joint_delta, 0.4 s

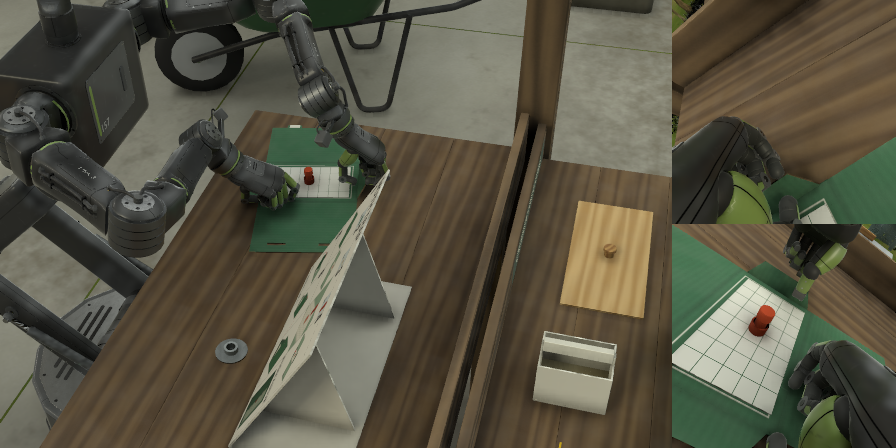R joints 85 30 -99 125 -141 74 -85, 414 -6 -3, 2 15 -99, 98 20 5, 28, tips 16 17 106, 16 77 108, 6 44 74, -10 40 66, -21 39 60. L joints 100 18 -111 81 72 -66 82, 586 70 14, -12 -3 -99, -97 -21 12, 8, tips 17 -28 106, 19 -58 101, 6 -43 75, -10 -40 66, -22 -39 60. Torso joints 313. Base. Camera 1007 -1416 1248, -23 72 -65, 96 28 -4

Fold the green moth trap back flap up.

R495498497491491496500486t499504498i500500500m500500500r500500500l501500500 L496496498503501502500501t500500500i499500505m500500500r500500500l500500500 B500500500
